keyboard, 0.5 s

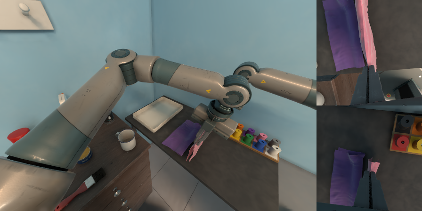R 304 390 424, -11 99 10, 73 15 -67, 2. L 169 389 278, -11 99 11, 73 16 -67, 2. Base. Head 11 36. Camera 1381, 0 58 81, 100 0 0

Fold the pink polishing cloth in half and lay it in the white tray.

R> a8 w8 i1 x2 L> a9 w7 i1 j1 x2
